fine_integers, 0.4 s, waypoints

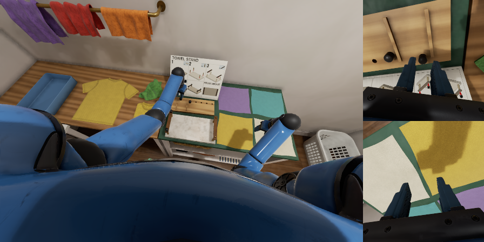R 426 -439 127, 19 -6 -98, 26 96 0, 50. L 657 101 85, 7 -2 -100, 34 94 1, 30. Base. Head 8 64. Camera 92 8 824, 43 6 -90, 14 -99 0
42646,-43878,12724,3925,29152,-433,4954,65693,10059,8512,5362,30180,-125,2983,0,0,0,1392,11184

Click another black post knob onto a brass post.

42607,-43854,12750,3924,29153,-428,4954,67260,9655,5833,5323,30112,-126,2983,-1,-4,-1,1394,11183
